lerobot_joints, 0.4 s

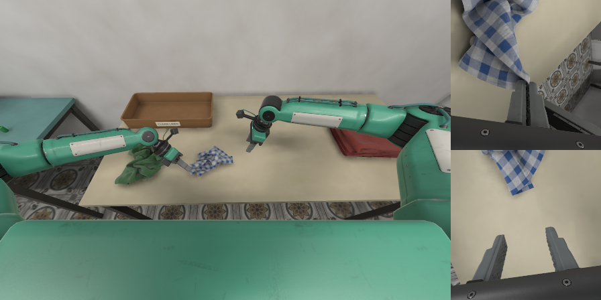R joints 80 40 -96 108 83 -68 -15, 536 -106 943, 1 23 -97, 99 -10 -2, 50. L joints 68 58 -96 112 110 -53 3, 437 165 901, -24 -61 -76, -49 -60 63, 2. Torso joints 705. Base. Head 0 55. Camera 128 1 1485, 57 0 -82, 0 -100 0
{"right_j1.pos": 80.2, "right_j2.pos": 39.6, "right_j3.pos": -95.7, "right_j4.pos": 108.1, "right_j5.pos": 83.1, "right_j6.pos": -68.4, "right_j7.pos": -15.2, "right_grip.pos": 45, "left_j1.pos": 68.4, "left_j2.pos": 58.1, "left_j3.pos": -96.1, "left_j4.pos": 112.4, "left_j5.pos": 110.2, "left_j6.pos": -52.6, "left_j7.pos": 3.1, "left_grip.pos": 2, "t1.pos": 705.5, "forward.pos": 0.0, "left.pos": 0.0, "turn_left.pos": 0.0, "pan.pos": 0.1, "tilt.pos": 54.9}

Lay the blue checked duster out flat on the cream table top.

{"right_j1.pos": 77.2, "right_j2.pos": 45.7, "right_j3.pos": -92.3, "right_j4.pos": 110.3, "right_j5.pos": 86.9, "right_j6.pos": -61.2, "right_j7.pos": -22.8, "right_grip.pos": 45, "left_j1.pos": 77.3, "left_j2.pos": 56.6, "left_j3.pos": -97.5, "left_j4.pos": 119.0, "left_j5.pos": 98.1, "left_j6.pos": -53.9, "left_j7.pos": 10.5, "left_grip.pos": 4, "t1.pos": 705.6, "forward.pos": -0.1, "left.pos": 0.2, "turn_left.pos": 0.0, "pan.pos": 0.1, "tilt.pos": 54.8}
